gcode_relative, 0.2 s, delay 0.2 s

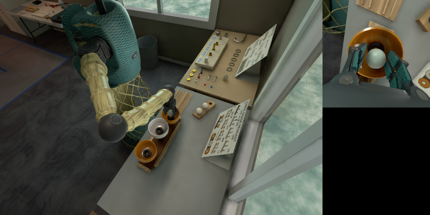R 507 -135 155, 1 0 -100, 100 -2 1, 58. Base. Camera 828 -752 1144, -33 51 -80, 90 43 -10

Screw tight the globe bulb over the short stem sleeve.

G91 G1 X-0.2 Y0.7 Z0.6 A-0.4 B-0.5 C22.3 S57.9
